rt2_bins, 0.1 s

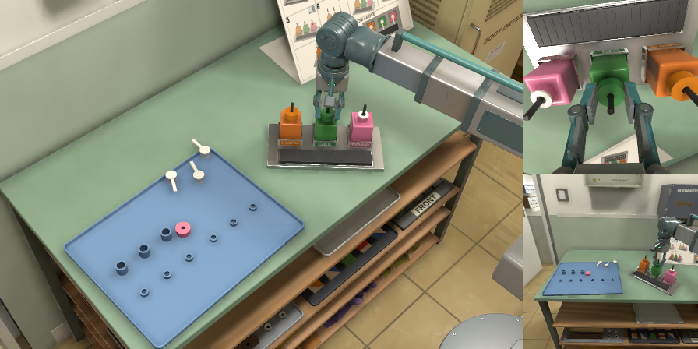R 665 133 105, 0 0 -100, 75 66 0, 32. Base. Camera -8 992 1184, 46 -44 -77, -68 -73 1

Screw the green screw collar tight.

0 128 128 128 128 128 87 196 128 128 128
